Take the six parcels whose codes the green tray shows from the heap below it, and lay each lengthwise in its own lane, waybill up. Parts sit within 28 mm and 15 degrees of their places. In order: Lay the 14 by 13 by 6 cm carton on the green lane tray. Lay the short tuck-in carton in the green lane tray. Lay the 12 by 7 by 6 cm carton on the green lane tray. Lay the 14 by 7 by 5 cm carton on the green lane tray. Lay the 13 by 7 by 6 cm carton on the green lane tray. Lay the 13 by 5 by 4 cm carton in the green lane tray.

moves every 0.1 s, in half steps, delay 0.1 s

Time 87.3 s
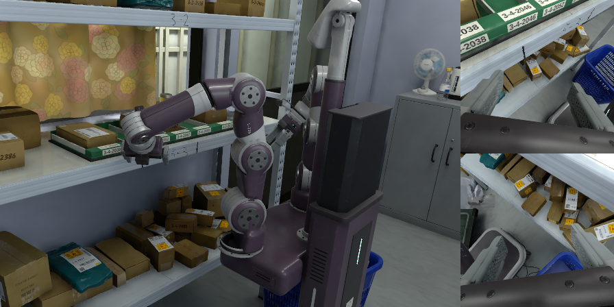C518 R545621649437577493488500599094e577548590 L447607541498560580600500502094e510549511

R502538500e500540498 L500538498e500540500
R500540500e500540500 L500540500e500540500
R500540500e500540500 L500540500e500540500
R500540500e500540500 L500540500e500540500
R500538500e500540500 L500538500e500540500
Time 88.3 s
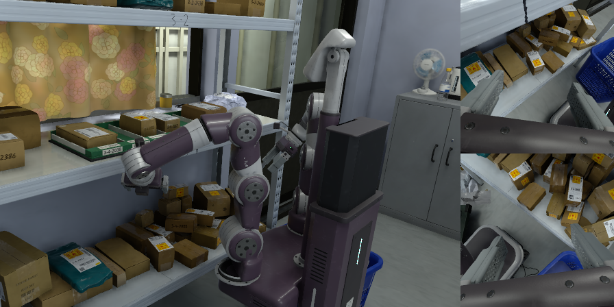C518 R545643649437577493488500599094e577570590 L447628541498560580600500502094e510570511

R502540500e500540500 L500540500e498540500
R500538500e500540500 L500538500e500540500
R500536500e500540498 L500538500e500540500
R500540500e500540500 L500538500e500540500
R500542500e500540500 L500540500e500542500
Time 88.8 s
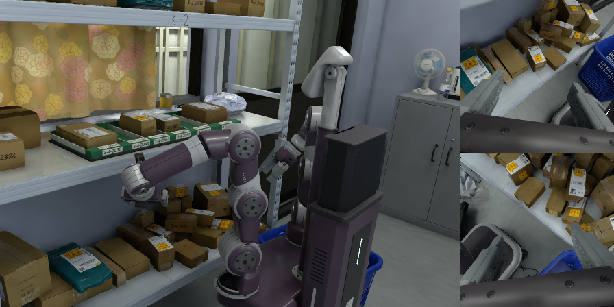C518 R545653649437577493488500599094e577580590 L447639541498560580600500502094e510581511

R500540500e500540500 L500540500e500542500
R500538500e500540498 L502538498e500540500
R500538500e500540500 L500538498e500540500
R500538500e500540500 L500540500e500540500
R500540500e500540500 L500540500e500540500
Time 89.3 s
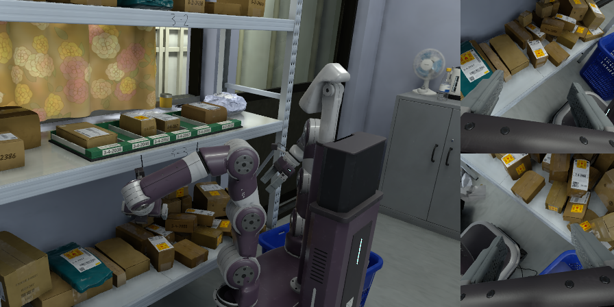C518 R545664649437577493488500599094e577591590 L447650541498560580600500502094e510592511

R500536500e500540498 L500536500e500540500
R500536498e500540498 L500536500e500540500
R500532498e500540496 L500532500e502540500
R500526500e500536496 L502526500e504536500
R502516500e500524498 L502516500e502524500
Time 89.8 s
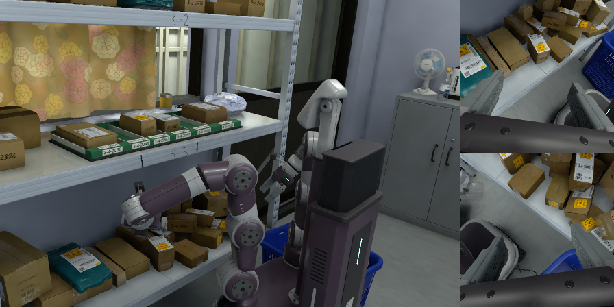C518 R545674648437577493488500599094e577601590 L447659541498560580600500502094e511602511

Re500510500 L500506500e500510500
R500502500
hold
hold
hold
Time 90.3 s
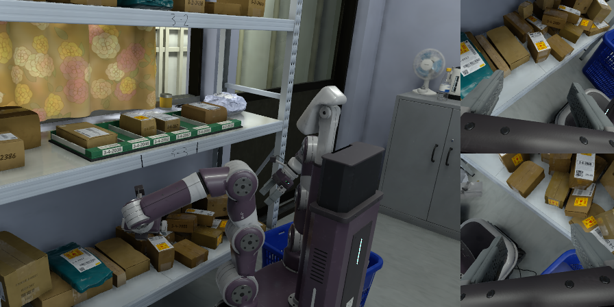C518 R545675649437577493488500599094e577603590 L447660541498560580600500502094e511603511

R478506504500504502500
R451516511498510504500
R423524523493516505500
R407530531489520509500
R396540534487524513500
